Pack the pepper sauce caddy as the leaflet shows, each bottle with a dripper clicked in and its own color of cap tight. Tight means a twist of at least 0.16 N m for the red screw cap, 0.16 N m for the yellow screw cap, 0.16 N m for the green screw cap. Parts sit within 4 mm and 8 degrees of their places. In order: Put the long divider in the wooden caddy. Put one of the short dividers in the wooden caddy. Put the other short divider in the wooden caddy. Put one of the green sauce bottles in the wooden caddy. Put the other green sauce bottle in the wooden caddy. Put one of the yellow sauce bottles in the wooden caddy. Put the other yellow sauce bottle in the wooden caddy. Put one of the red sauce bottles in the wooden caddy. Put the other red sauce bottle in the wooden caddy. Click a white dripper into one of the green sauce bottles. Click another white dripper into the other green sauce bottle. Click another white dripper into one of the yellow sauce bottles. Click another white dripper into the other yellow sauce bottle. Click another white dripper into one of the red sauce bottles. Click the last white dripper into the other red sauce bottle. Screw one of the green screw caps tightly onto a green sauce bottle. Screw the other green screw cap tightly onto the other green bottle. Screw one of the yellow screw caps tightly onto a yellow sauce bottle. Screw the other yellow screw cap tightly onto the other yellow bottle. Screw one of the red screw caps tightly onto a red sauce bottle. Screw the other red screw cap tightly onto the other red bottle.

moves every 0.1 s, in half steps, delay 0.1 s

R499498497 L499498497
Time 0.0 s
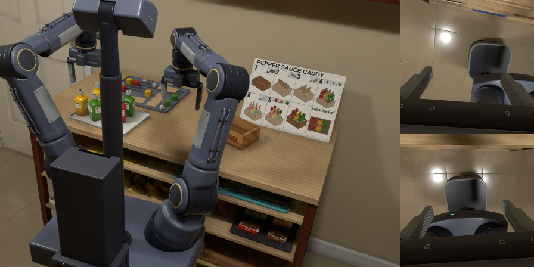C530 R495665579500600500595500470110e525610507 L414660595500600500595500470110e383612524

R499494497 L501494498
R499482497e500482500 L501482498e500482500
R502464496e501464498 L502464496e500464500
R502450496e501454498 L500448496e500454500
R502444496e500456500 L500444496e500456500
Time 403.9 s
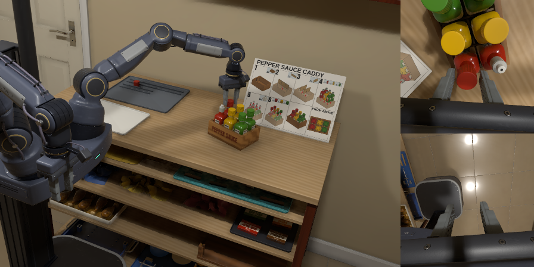C530 R423682473500600500461500408040e359591505 L547706672500600500414500448039e469635670

L498498499498386499500
L498498499500388500500
L497496501500388500500e502494492
L497498501500384500500
L497498501501384498500
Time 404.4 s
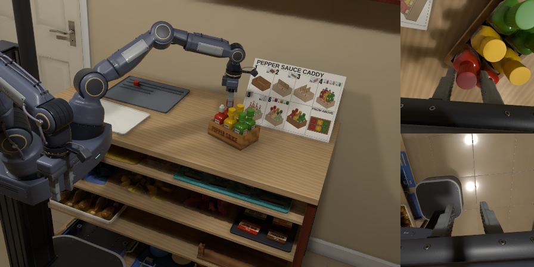C530 R423682473500600500461500408040e359591505 L547706672500600500498500400039e470633666

L496498498501384498500
L496496500500386500500
L497498501498384499500e503498490
L497498501498384499500
L496498500501384498500
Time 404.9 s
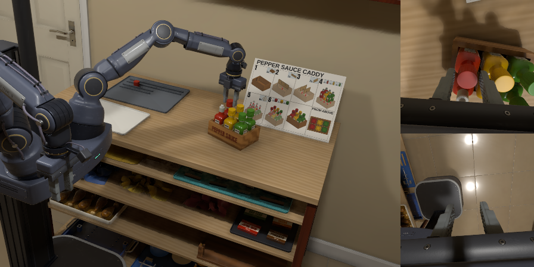C530 R423682473500600500461500408040e359591505 L547706672500600500585500447039e471631663

L496496498501386498500
L496498498500384500500
L498498499498386499500e505498491
L498498499500386500500
L497498501501386498500
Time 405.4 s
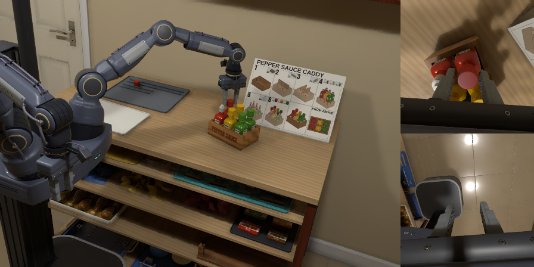C530 R423682473500600500461500408040e359591505 L547706672500600500589500545039e471629660

L496498498501386498461
L496498498500386500500
L498498499500392500500e506500489
L498498499500430500500
hold
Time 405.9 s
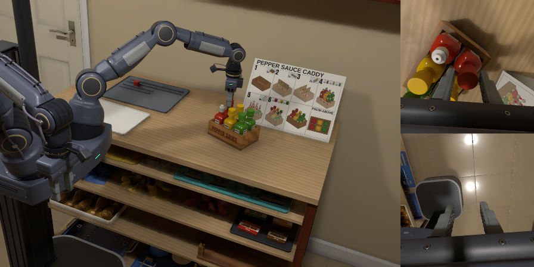C530 R423682473500600500461500408040e359591505 L547706672500600500510500599032e473627656

hold
hold
L497498501500544500500
L497498501500590500500
L497498501500610500500
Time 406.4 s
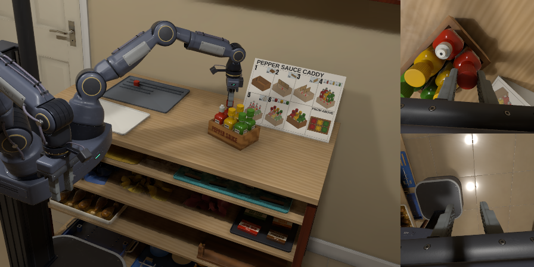C530 R423682473500600500461500408040e359591505 L547706672500600500509500600029e472627656

L497498501500612500500
L497498501500614500500
L498498499500614500500e497510519
L496498498500614500500
L496498498500612500500
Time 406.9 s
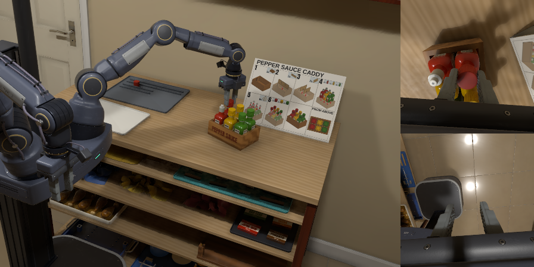C530 R423682473500600500461500408040e359591505 L547706672500600500589500546029e471629660

L498498499500612500500
L498498499499614502500
L498498499499614502500
L496498498502614501500e499512515
L496498498502614501500
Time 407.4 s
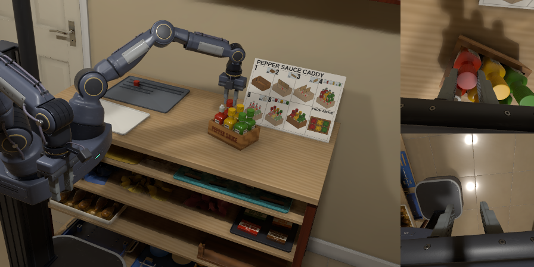C530 R423682473500600500461500408040e359591505 L547707672500600500587500451029e471630663

L496498498499614502500
L496498498499612502500
L496498498501612503500
L495498497501614503500
L494498499501612503500e500514513
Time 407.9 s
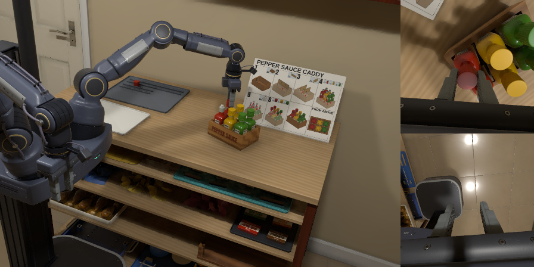C530 R423682473500600500461500408040e359591505 L547707672501600500504500400029e470633666

L494498499499612502500
L494498499499612502500
L495498497501612503500
L495498497502612501500
L496498500502614501500
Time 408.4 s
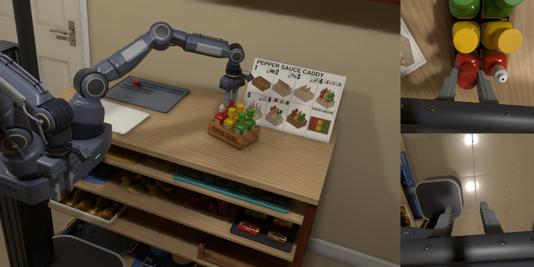C530 R423682473500600500461500408040e359591505 L547707672501600500418501442029e469635670

L496498500501614503500e500516509
L496498500501612503500
L496498500501614503500
L496498500502612501500
L496498500502608501500e500514509
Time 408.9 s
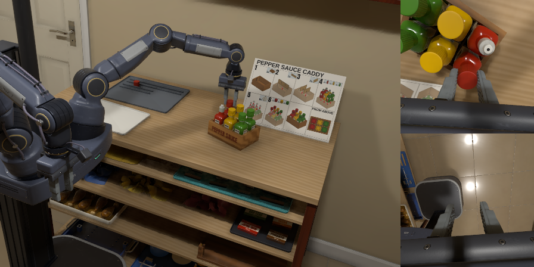C530 R423682473500600500461500408040e359591505 L547707672500600500408500539029e469638672

L496498500500598500500
L496498500499580502500
L496498500502572501500
L496498500502566501500
L496498500500544500500
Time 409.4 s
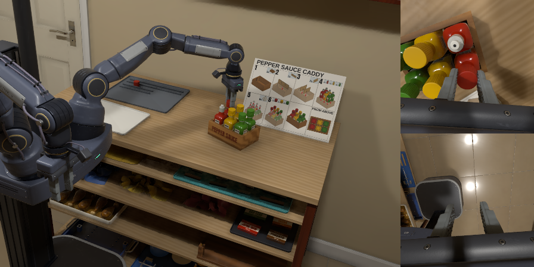C530 R423682473500600500461500408040e359591505 L547707672500600500465500594029e468640674

hold
hold
hold
L496498498501500503510
hold
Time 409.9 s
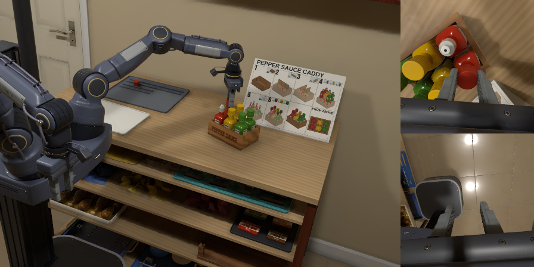C530 R423682473500600500461500408040e359591505 L547707672501600500484500599029e468640674

hold
L496498500500500500500
hold
hold
L499498497500478500500
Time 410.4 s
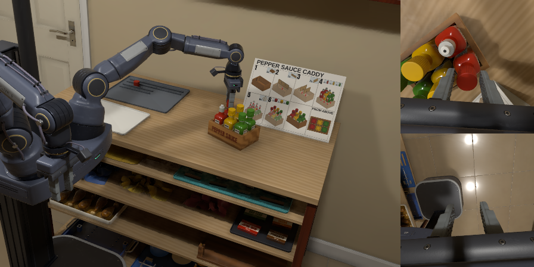C530 R423682473500600500461500408040e359591505 L547707672500600500484500599039e468640674

L499498497500438500500
L498498499500408500500e500496496
L498496499501400498500
L497498501501398498500
L498498499501396498500
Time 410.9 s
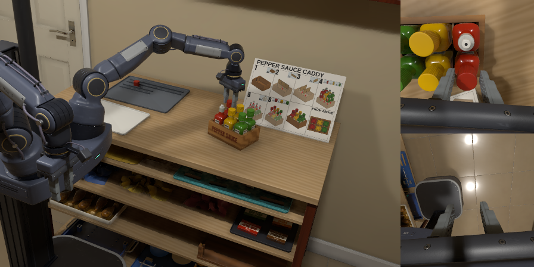C530 R423682473500600500461500408040e359591505 L547707672500600501428500570039e469639673

L498498499498396499500
L498498499498400499500e503496495
L498496499500398500500
L498498499500396500500
L498498499500398500461
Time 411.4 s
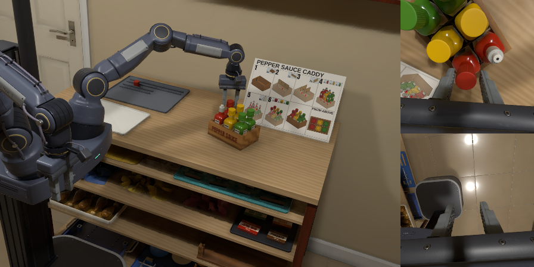C530 R423682473500600500461500408040e359591505 L547707672500600500401500485039e469637671

L497498501500398500500
L498496499501420498500e500496496
L498496499501458498500
hold
hold
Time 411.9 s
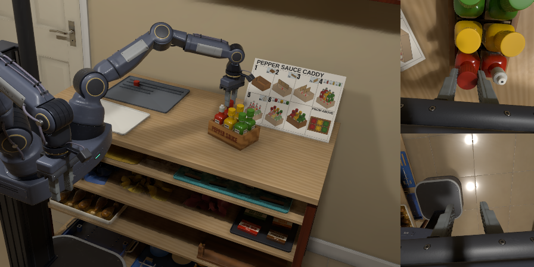C530 R423682473500600500461500408040e359591505 L547707672500600500430501429029e469635669

hold
hold
L496498498500528500500
L496498498500554500500
L496498500500568500500
L496498500499570502500
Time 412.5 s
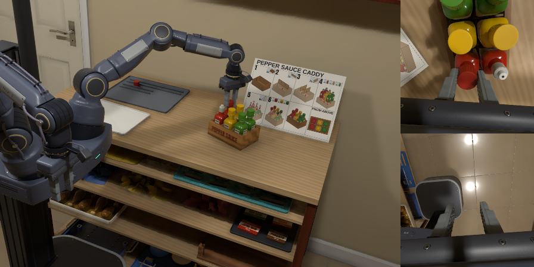C530 R423682473500600500461500408040e359591505 L547707672500600500415501447029e469635670

L496498500499570502500
L496498498500570500500
L496498498500568500500
L494498499502568501500
L496498498500494500500
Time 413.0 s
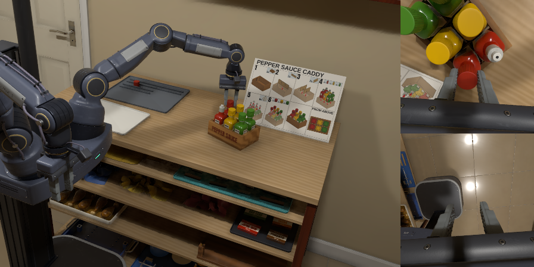C530 R423682473500600500461500408040e359591505 L547707672500600500400500506029e469637671

hold
hold
hold
hold
L498498499498492499500
L498498499498486499511
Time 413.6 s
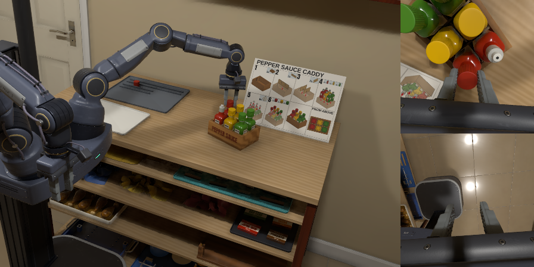C530 R423682473500600500461500408040e359591505 L547707672500600501400500498029e469636670

L498498499498488499500
hold
hold
hold
hold
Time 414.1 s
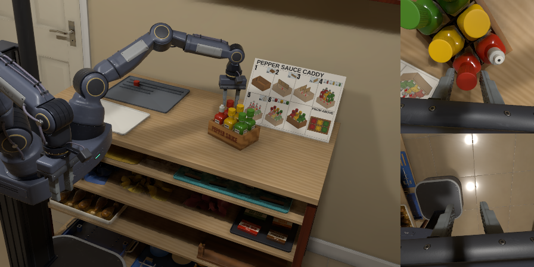C530 R423682473500600500461500408040e359591505 L547707672500600500400500491040e469636670

L498496499
L498492499
L495466502
L490444506500494500500
L479448518500472500500
L466472534500450500500
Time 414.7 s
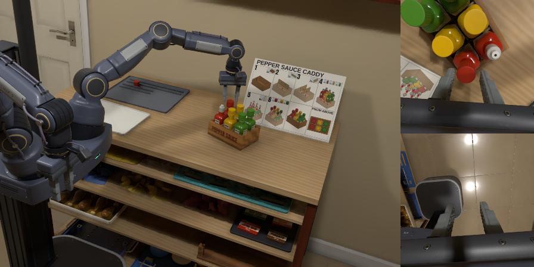C530 R423682473500600500461500408040e359591505 L547701672501600500401501490040e468634670

L455494547500434500500e463476524
L451504551500428500500e462480525
L451506551500428500500
L450506553500428500500
L448506552500428500500
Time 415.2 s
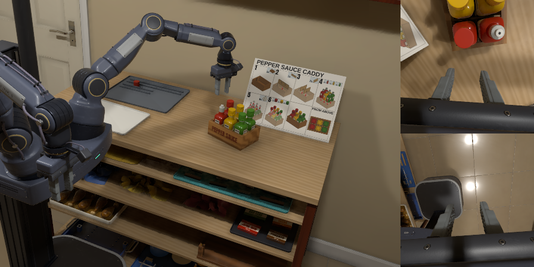C530 R423682473500600500461500408040e359591505 L537699683500600500421501439040e459627674

L448508552499428502500
L448508552500428500500
L448506552500426500503
L447506549500428500500
L446506551500428500500
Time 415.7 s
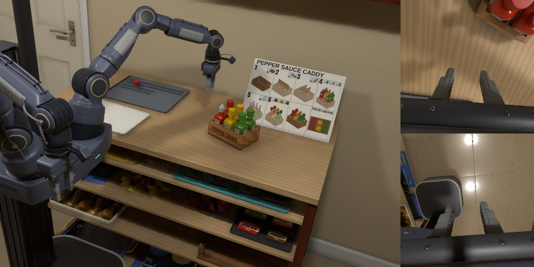C530 R423682473500600500461500408040e359591505 L524701697500600500474500404040e451621677

L447506549500428500500e472488510
L447506549500428500500
L446508548498430499500
L446508548500430500500
L444508547500428500500
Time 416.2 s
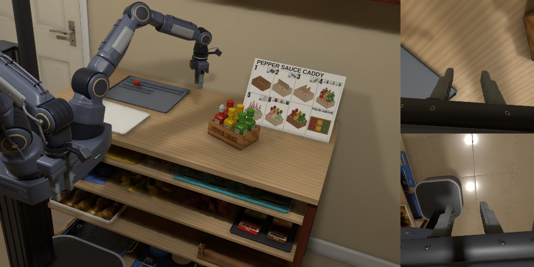C530 R423682473500600500461500408040e359591505 L511704710500600500537500407043e444618679

L446506548500426500500
L444506547500426500500
L445506546500430500500
L444506547500430500500
L442506546500428500500
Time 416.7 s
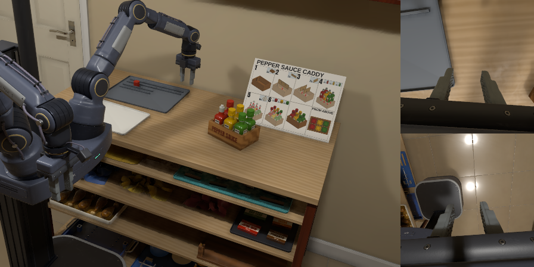C530 R423682473500600500461500408040e359591505 L497706722500600500586500449043e440616679

L443506545500428500500e483500511
L442508546500428500500
L443508545500430500500
L443508545500430500503
L442506542500428500500
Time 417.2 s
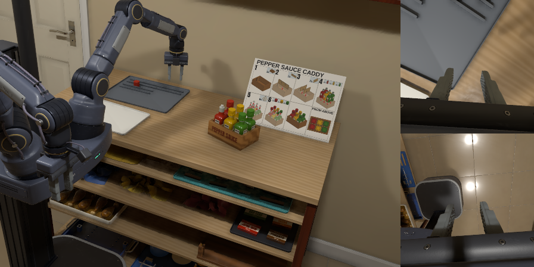C530 R423682473500600500461500408040e359591505 L483709735500600499599500511043e436616681

L441508544500428500500
L439508543502428501500
L439508543502428501500
L440506541500428500500
L441506539500428500500
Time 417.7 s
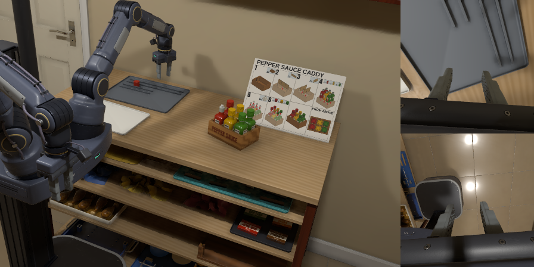C530 R423682473500600500461500408040e359591505 L468711746500600499573500569046e435618684

L440506541500428500500e486516518
L441506539500430500500e485518519
L438508540500428500500e487520520
L441508539502428501500e490520520
L439506538502428501500
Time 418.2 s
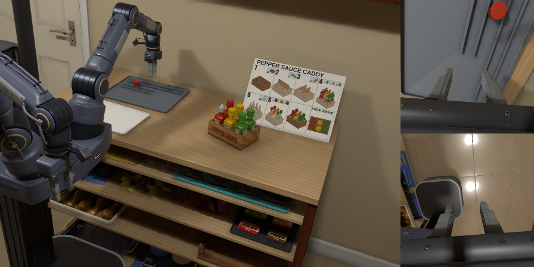C530 R422682473500600500461500408040e359591505 L453713757500600499517501599046e432622689

L440508537500428500500
L438508537500428500500
L439508538502428501500
L445510537502430501500
L450516530500434500500
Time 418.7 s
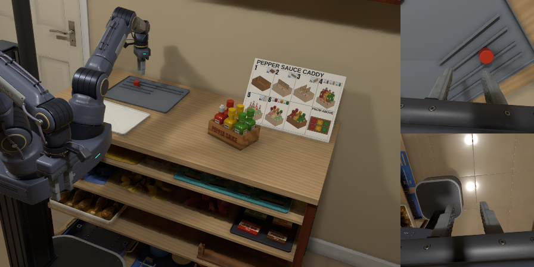C530 R422682473500600500461500408040e359591505 L438716767500600499454501589046e429629694

L465534520500458500500
L481548510
L495536502502498501500
L498512499
hold
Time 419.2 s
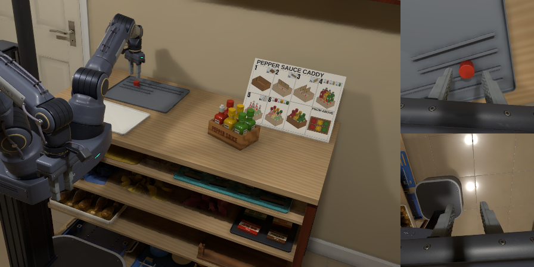C530 R422682473500600500461500408040e359591505 L430724772500600499429501570046e427637699

hold
hold
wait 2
L501498498
hold
hold
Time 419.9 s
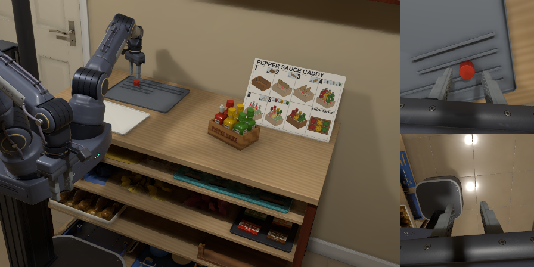C530 R422682473500600500461500408040e359591505 L431724772500600500429500570046e427637699

hold
L504512505
L511528510
L511542510
L506542505
L502540501
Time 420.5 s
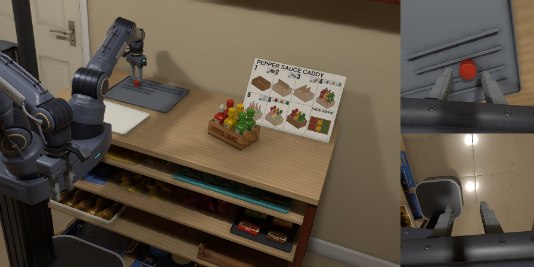C530 R422682473500600500461500408040e359591505 L432729773500600500429500570046e428642701

L500534500
L498520499
L498506499
L499498497
L499498497501500498460
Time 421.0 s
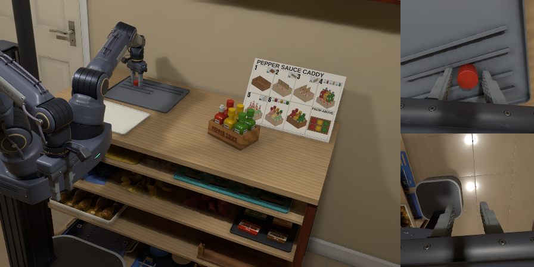C530 R422682473500600500461500408040e359591505 L433737774500600500429500570046e428647702

L499498497501500498460
L498498499500500500460
hold
hold
L499498497500500500463
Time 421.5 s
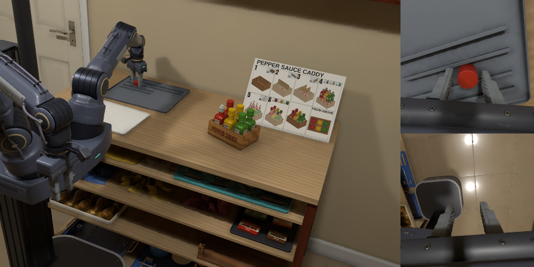C530 R422682473500600500461500408040e359591505 L433737774500600500429500570036e428647702

hold
hold
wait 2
L498470499
L503442495
L523420478500506500500
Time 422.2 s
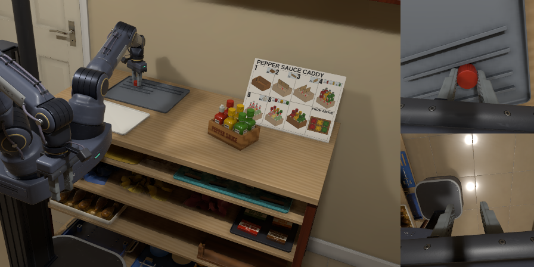C530 R423682473500600500461500408040e359591505 L433735774500600500429500570029e428646702

L550420456500512500500
L575432438500518500500e528422451
L589454425498520499500
L596466419498522499500
L594466418500522500500
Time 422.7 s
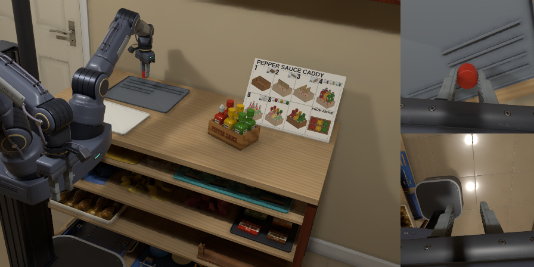C530 R422682473500600500461500408040e359591505 L447718762501600500437500578029e434628692

L594466416500522500500
L593466413500522500500
L592466410500522500500
L592466410498522499500
L590466409498522499500e509470462
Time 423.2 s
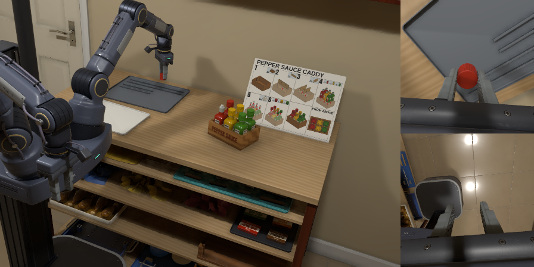C530 R423682473500600500461500408040e359591505 L471710741500600500453500589029e441615678

L587466410498522499500
L583466410500522500500
L583466406500524500500
L584466404500524500500
L580466407500522500500
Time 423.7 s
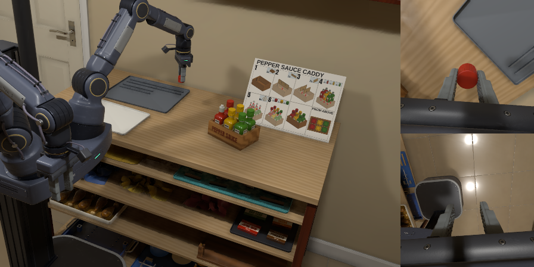C530 R423682473500600500461500408040e359591505 L495701717500600500473500596029e444608668

L579466404498522499500
L580464402498522499500
L577464400500522500500e524504481
L573466403500522500500
L575466399500524500500
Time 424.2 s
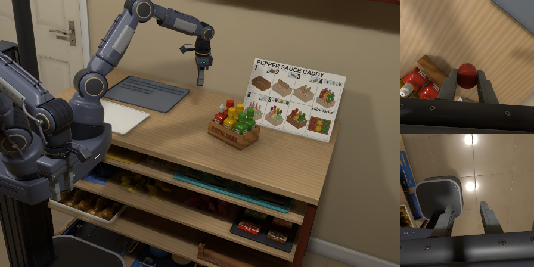C530 R423682473500600500461500408040e359591505 L516693693500600500492500600029e449607661

L573466398498524499500
L570466401498522499500
L563472409500520500500
L546496434501514498500
L524522463501508498500
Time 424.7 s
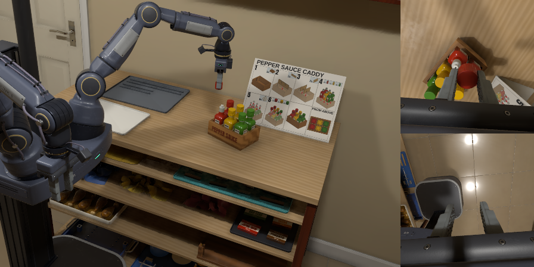C530 R423682473500600500461500408040e359591505 L535685667500600500512501599029e459611654

L506522488
L500510496
L497498501
hold
hold
hold
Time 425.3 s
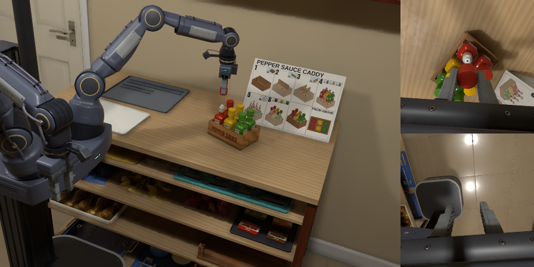C530 R423682473500600500461500408040e359591505 L538688662500600500516500599029e462612652

L497498501
L496498503
hold
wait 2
L499524497
L499548497
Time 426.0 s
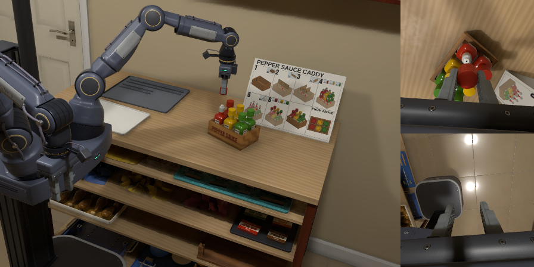C530 R423682473500600500461500408040e359591505 L538688662501600500516500599029e461612652

L499564497
L498558499
L496544498e511514510
L497528501
L497522501
